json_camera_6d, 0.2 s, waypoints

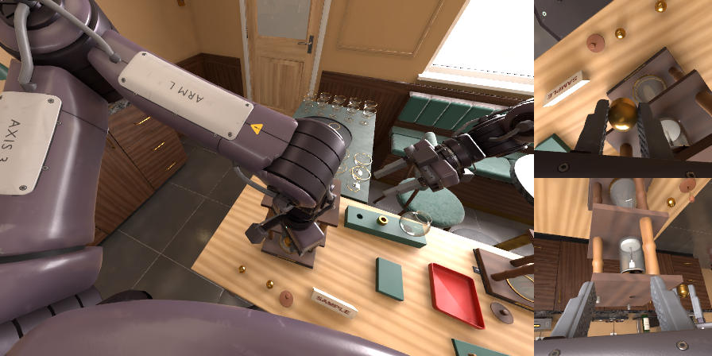R 303 13 460, -71 45 54, -2 75 -66, 52. L 55 148 421, 0 65 76, -46 -67 58, 27. Base. Head 11 49. Camera 744, 0 -65 -76
{"right": {"position": [0.303, 0.013, 0.460], "rotation": [0.705, 0.475, 0.526, -0.018, 0.754, -0.656], "gripper": 0.052}, "left": {"position": [0.055, 0.148, 0.421], "rotation": [-0.890, 0.343, -0.299, -0.455, -0.674, 0.582], "gripper": 0.027}, "base": [0.000, 0.000, 0.000], "head": [0.195, 0.854]}

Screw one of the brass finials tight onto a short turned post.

{"right": {"position": [0.304, 0.013, 0.460], "rotation": [0.705, 0.476, 0.527, -0.019, 0.755, -0.656], "gripper": 0.052}, "left": {"position": [0.089, 0.111, 0.403], "rotation": [-0.827, 0.423, -0.370, -0.562, -0.625, 0.541], "gripper": 0.000}, "base": [0.000, 0.000, 0.000], "head": [0.195, 0.853]}
